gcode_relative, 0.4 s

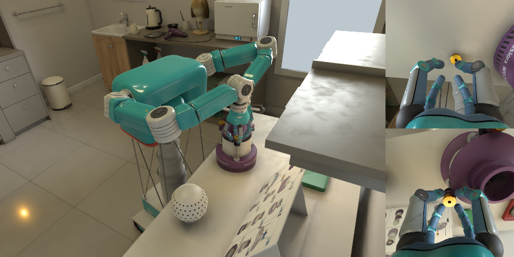R 468 -32 173, -1 1 -100, 67 74 0, 32, tips 0 -23 123, 22 0 123, 0 23 123, -23 0 123. L 342 202 50, 1 0 -100, 88 -47 1, 32, tips 0 22 123, 23 0 123, 0 -23 123, -22 0 123. Base. Camera 945 -754 783, -59 59 -55, 74 67 -6

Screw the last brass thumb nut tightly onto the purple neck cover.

T1 G91 G1 X-0.1 Y-0.3 Z0.2 A0.1 B0.1 C1.6 S26.0
T1 M100 (thumb) 0.0 5.2 -0.1
T1 M100 (index) -4.4 0.0 -0.1
T1 M100 (middle) 0.0 -3.3 0.0
T1 M100 (ring) 3.5 0.0 -0.1
T2 G91 G1 X0.0 Y0.0 Z0.0 A0.0 B0.0 C0.0 S31.2
